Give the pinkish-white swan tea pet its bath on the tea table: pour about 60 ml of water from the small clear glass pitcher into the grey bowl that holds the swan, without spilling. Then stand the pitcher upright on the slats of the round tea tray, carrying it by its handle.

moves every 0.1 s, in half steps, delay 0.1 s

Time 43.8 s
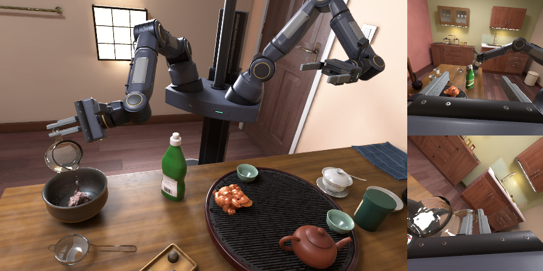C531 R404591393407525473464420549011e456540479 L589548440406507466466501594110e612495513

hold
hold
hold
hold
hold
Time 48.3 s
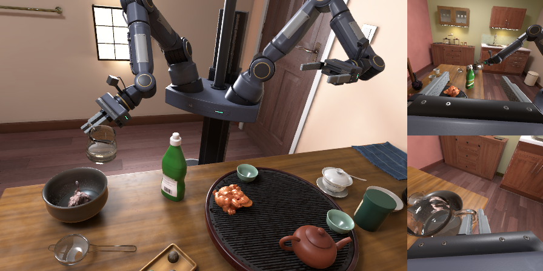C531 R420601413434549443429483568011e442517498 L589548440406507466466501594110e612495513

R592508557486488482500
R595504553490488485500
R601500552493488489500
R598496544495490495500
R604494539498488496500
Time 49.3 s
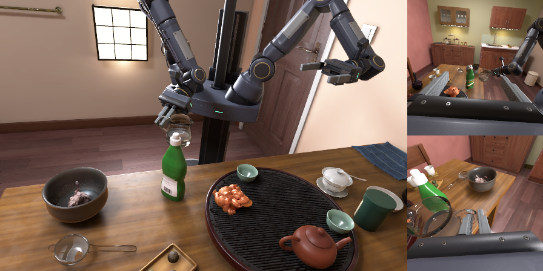C531 R473602433455551427415499552011e455510498 L589548440406507466466501594110e612495513

R614498494500488498500
R615500486500486498500
R614500480498486498500
R614500474498486498500
R611502468498488498500
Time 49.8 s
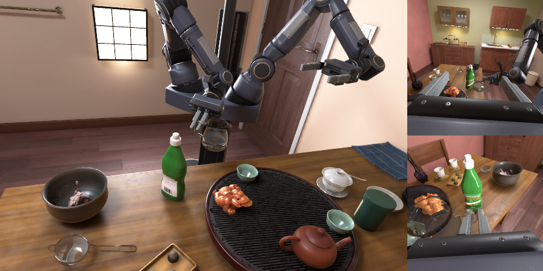C531 R503603430464551422409499542011e472514491 L589548440406507466466501594110e612495513

R610504464500488498500
R608506460500486498500
R605506457498486498500
R603506453498486498500
R601508451498486498500
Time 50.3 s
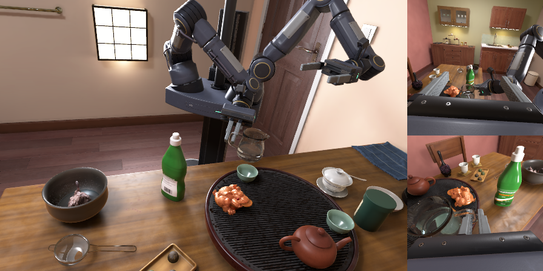C531 R532605419472551419405499532011e489523486 L589548440406507466466501594110e612495513

R600512449498486498500
R596516448500488498500
R586518447500490498500
R574522450498492496500
R561526458498494496500
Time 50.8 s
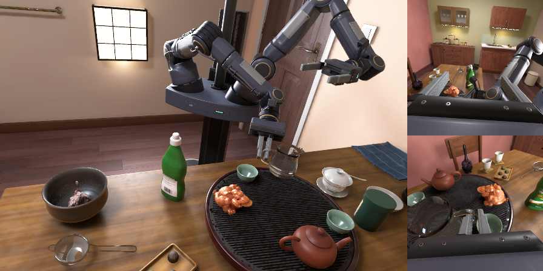C531 R557610405480552417403499523011e505538483 L589548440406507466466501594110e612495513

R542530468
R527534476
R514532486
R507526495
R502518500
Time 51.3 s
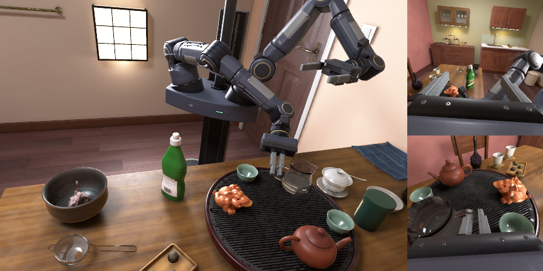C531 R566619398482552416402500521011e515553483 L589548440406507466466501594110e612495513

R498516502
R498510500
R498506502
R498502502
hold
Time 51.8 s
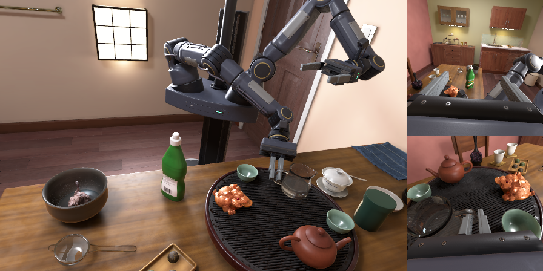C531 R566622398482551416402500521011e516556483 L589548440406507466466501594110e612495513

hold
R498496502
hold
hold
R500496502498500498500
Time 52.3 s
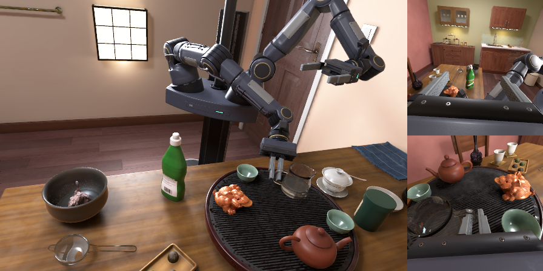C531 R566622398482552416402500521011e516556483 L589548440406507466466501594110e612495513

R500498502500500500517
R498498502500500500500
hold
hold
hold
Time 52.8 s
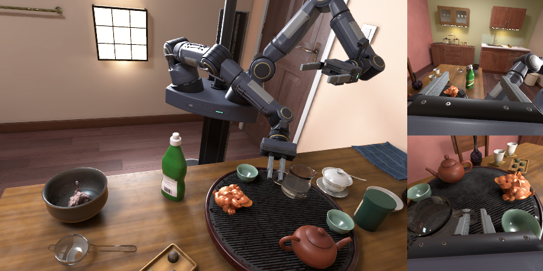C531 R566622398482552416402500521028e516556483 L589548440406507466466501594110e612495513

hold
R501496506
R502494514
R503488524
R507478537
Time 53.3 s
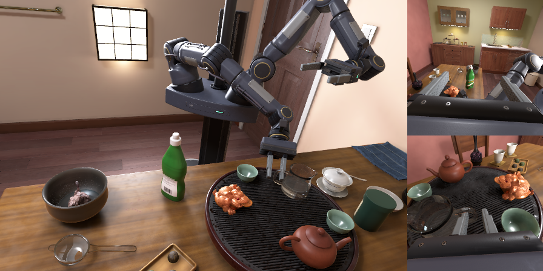C531 R566622400482552416402500521028e516555483 L589548440406507466466501594110e612495513

R508466549
R511458559
R511452557500500502540
R511446553500500502540
R506442546500500500540
